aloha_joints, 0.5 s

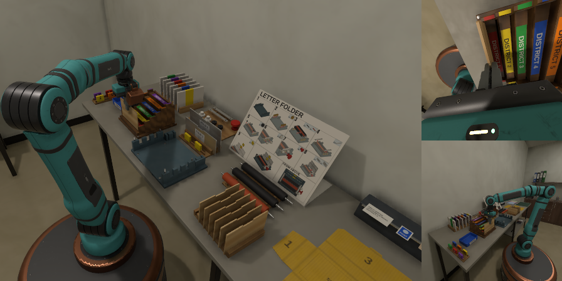R joints -39 -17 120 0 77 134, 385 265 116, 0 0 -100, 100 -8 0, 3. Camera -162 -809 802, 58 56 -59, 72 -69 6
[-0.686, -0.291, 2.094, -0.002, 1.337, 2.336, 0.03]

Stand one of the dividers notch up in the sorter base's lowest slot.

[-0.686, -0.286, 2.122, -0.002, 1.302, 2.336, 0.00]
